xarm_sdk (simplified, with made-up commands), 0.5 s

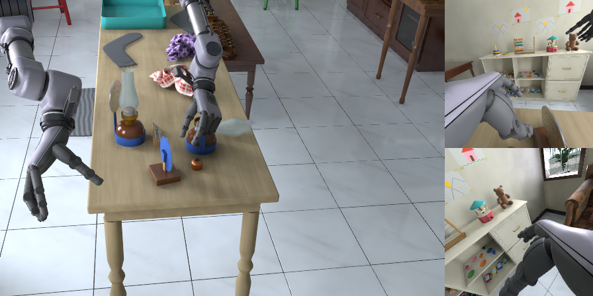R 521 -189 266, 70 36 -62, 32 -93 -17, 96, tips 15 -12 123, 26 105 124, 5 106 125, -16 106 122, -40 102 103. L 192 180 129, 24 -51 -83, -97 -16 -18, 39, tips 15 -9 125, 24 -84 126, 5 -43 74, -11 -40 66, -27 -37 60. Base. Camera 1334 -275 889, -76 37 -54, 40 91 6
right.set_servo_cartesian([521.0, -188.8, 266.4, -164.5, -50.0, 7.0])
right.set_gripper_position(850)
right.move_thumb(15.0, -12.0, 123.1)
right.move_index(25.9, 105.4, 124.4)
right.move_middle(5.0, 106.3, 125.3)
right.move_ring(-16.1, 106.2, 121.7)
right.move_little(-39.7, 102.0, 103.2)
left.set_servo_cartesian([192.4, 179.7, 129.1, -167.8, -32.3, -87.2])
left.set_gripper_position(346)
left.move_thumb(15.1, -9.4, 124.7)
left.move_index(23.8, -83.5, 125.6)
left.move_middle(5.0, -43.4, 74.5)
left.move_ring(-11.3, -40.4, 66.5)
left.move_little(-27.0, -37.4, 60.0)
base.move(0.0, 0.0, 0.0)

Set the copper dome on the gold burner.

right.set_servo_cartesian([521.1, -188.5, 266.4, -164.4, -50.0, 7.0])
left.set_servo_cartesian([188.1, 208.1, 85.4, -177.6, -33.9, -114.3])
left.set_gripper_position(352)
left.move_thumb(15.1, -9.3, 124.7)
left.move_index(24.0, -83.7, 125.6)
left.move_middle(5.0, -44.1, 74.6)
left.move_ring(-11.3, -40.4, 66.7)
left.move_little(-27.0, -37.4, 60.2)
